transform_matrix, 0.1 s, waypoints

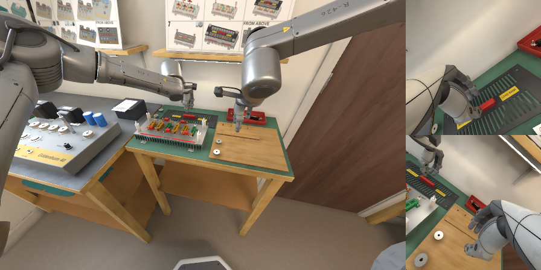R 533 -169 123, 0 0 -100, 95 -31 0, 32, tips 15 27 134, 26 75 135, 7 75 135, -11 44 71. L 774 15 61, 0 0 -100, -95 31 0, 23, tips 15 -31 134, 25 -70 135, 7 -69 135, -11 -44 71. Base. Head -5 41. Camera 140 -8 421, 75 -6 -65, -8 -100 0
right matrix: 0.308 0.952 0.002 0.533 0.951 -0.308 0.003 -0.169 0.004 0.001 -1.000 0.123; gripper: 0.032; thumb: 0.015 0.027 0.134; index: 0.026 0.075 0.135; middle: 0.007 0.075 0.135; ring: -0.011 0.044 0.071
left matrix: -0.308 -0.951 -0.003 0.774 -0.951 0.308 -0.001 0.015 0.001 0.002 -1.000 0.061; gripper: 0.023; thumb: 0.015 -0.031 0.134; index: 0.025 -0.070 0.135; middle: 0.007 -0.069 0.135; ring: -0.011 -0.044 0.071
base: 0.000 0.000 0.000
head: -0.082 0.708

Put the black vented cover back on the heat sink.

right matrix: 0.301 0.954 0.000 0.533 0.954 -0.301 0.001 -0.170 0.001 -0.001 -1.000 0.123; thumb: 0.014 0.027 0.134; ring: -0.011 0.044 0.072
left matrix: -0.308 -0.951 -0.002 0.774 -0.951 0.308 -0.002 0.015 0.002 0.001 -1.000 0.062; middle: 0.007 -0.070 0.135; ring: -0.011 -0.044 0.070
head: -0.073 0.708
